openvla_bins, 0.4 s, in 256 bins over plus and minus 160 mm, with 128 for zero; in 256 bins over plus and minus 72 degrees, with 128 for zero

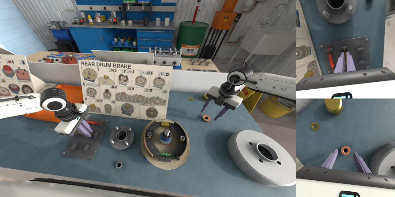R 356 90 574, 0 68 73, 69 53 -49, 64. L -308 180 513, 0 68 73, -11 72 -68, 9. Base. Head 6 47. Camera 537, 0 -68 -73

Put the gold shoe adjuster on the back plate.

128 128 128 128 128 128 128 140 104 98 128 128 128 0 128 128 128 128 128
